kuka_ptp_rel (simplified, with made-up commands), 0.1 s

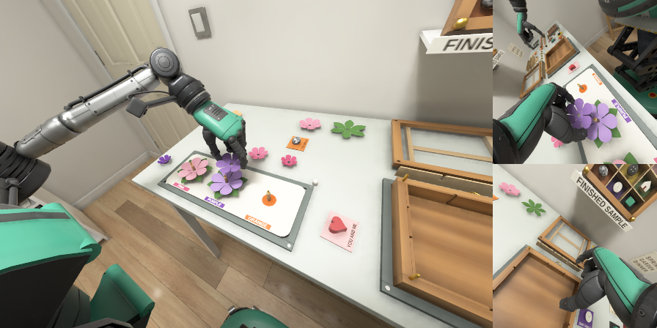R joints 126 73 -83 130 -101 86 -122, 481 -216 970, 0 0 -100, 100 -1 0, 57, tips 15 -2 124, 15 96 125, 6 43 74, -10 40 66, -22 39 59. L joints 94 86 -66 118 126 -80 -57, 413 258 904, 0 -1 -100, -1 100 -1, 36, tips 15 -10 125, 15 -80 126, 6 -44 70, -10 -40 63, -21 -40 57. Torso joints 128. Base. Head 31 30. Camera 201 47 1164, 57 45 -69, 50 -86 -15

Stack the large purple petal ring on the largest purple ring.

R: GRIP(57.3)
L: GRIP(21.4)
